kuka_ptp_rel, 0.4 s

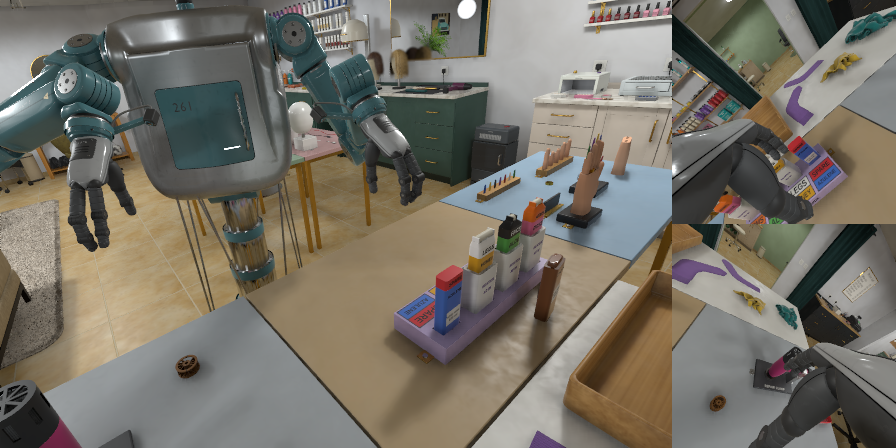R joints 62 30 -66 117 33 -97 70, 462 -97 1100, 0 0 -100, 100 0 0, 96, tips 15 -12 123, 21 106 124, 4 106 125. L joints 12 26 5 126 8 -104 33, 423 369 1072, 2 -1 -100, -86 -51 -1, 70, tips 15 -4 125, 21 -89 125, 4 -89 125. Torso joints 450. Base. Camera 1006 219 1316, -89 7 -45, 12 99 -10

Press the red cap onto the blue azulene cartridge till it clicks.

END
